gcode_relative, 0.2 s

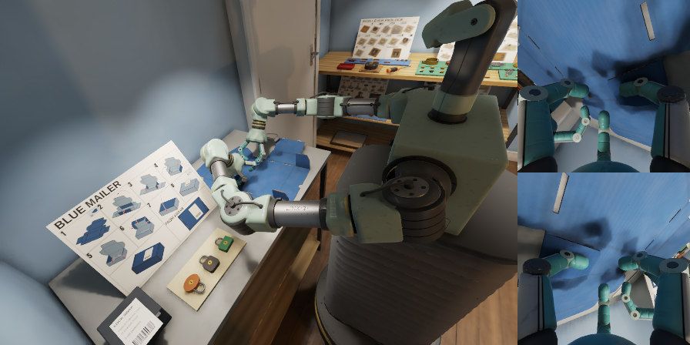R 631 -58 35, -5 56 -83, -6 82 56, 47, tips 0 -32 134, 27 15 133, -27 16 132. L 624 21 41, 4 -55 -83, -6 83 -56, 47, tips 0 33 135, 27 -15 133, -27 -15 133. Base. Camera 94 582 677, 48 -59 -65, -84 -53 -13

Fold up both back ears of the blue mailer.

T1 G91 G1 X-2.5 Y-8.6 Z23.5 A-2.5 B-0.6 C0.3 S47.6
T2 G91 G1 X-1.5 Y9.5 Z22.0 A3.5 B-0.7 C-2.0 S47.1
T2 M100 (thumb) 0.0 -1.1 0.5
